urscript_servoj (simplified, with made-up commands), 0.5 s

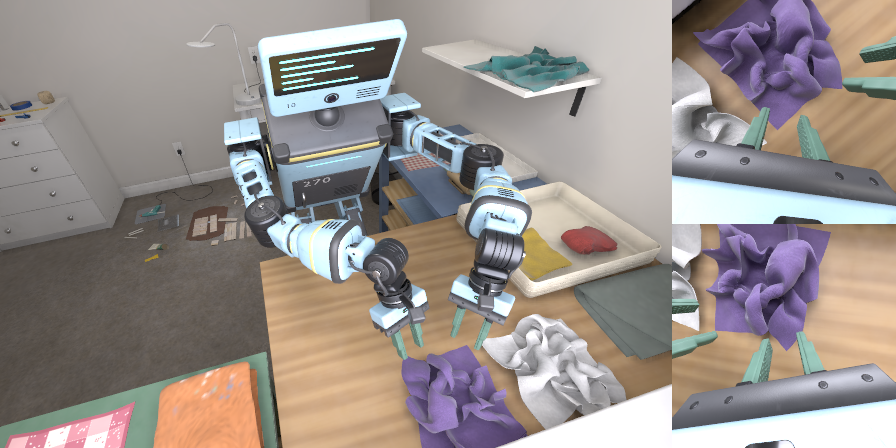R joints 121 -1 -80 46 70 -75 28, 719 18 830, 35 13 -93, 34 -94 -1, 35. L joints 126 20 -91 52 99 -69 -21, 733 141 829, 24 -30 -92, -78 -62 0, 40. Torso joints 283. Base. Camera 1073 -175 1488, -77 14 -63, 24 97 -8
right: servoj([2.1123, -0.0253, -1.3923, 0.8099, 1.2258, -1.3086, 0.4910])
right: rq_move(173)
left: servoj([2.1916, 0.3562, -1.5909, 0.9128, 1.7269, -1.1972, -0.3716])
left: rq_move(162)
set_torso([0.283])
set_base([0.000, 0.000, 0.0000])

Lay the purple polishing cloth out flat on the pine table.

right: servoj([2.0599, -0.1961, -1.4043, 0.4782, 1.1789, -1.2487, 0.5222])
left: servoj([2.0805, 0.3055, -1.5354, 0.7778, 1.7396, -1.1234, -0.5767])
